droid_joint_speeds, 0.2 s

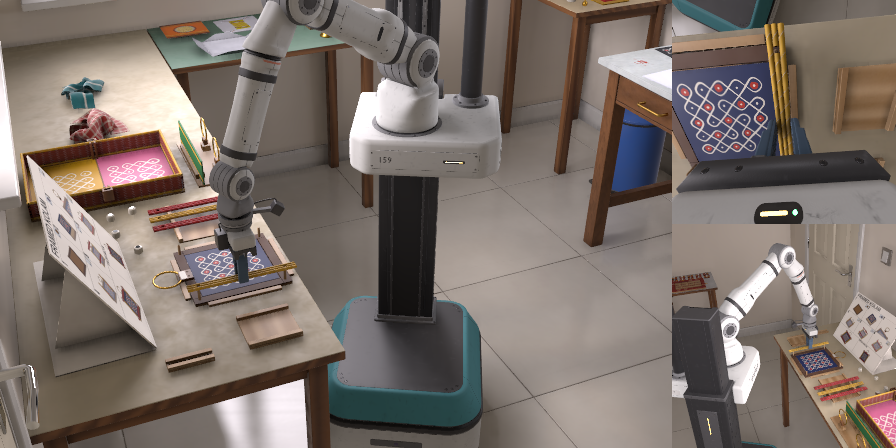R joints 38 52 104 -1 24 24, 471 -320 50, -1 0 -100, 87 49 -1, 19. Torso joints 573. Base. Camera 1871 86 1037, -85 -12 -52, -13 99 -2

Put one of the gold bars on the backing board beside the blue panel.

[0.00, 0.10, -0.04, 0.00, -0.06, 0.01, 1.00, 0.000, 0.000, 0.000, 0.00]
